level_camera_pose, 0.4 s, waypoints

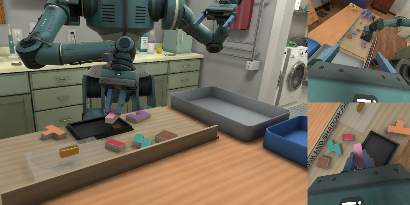R -107 271 691, -11 82 -57, -98 1 20, 24. L 211 24 964, -54 53 -65, -78 -2 63, 110. Base. Camera 355, 2 33 94, 100 -5 0
R473568423489582443402501520024 L553506491446553435422498563110 B500500500

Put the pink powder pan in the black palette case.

R467568419471582451414500550018
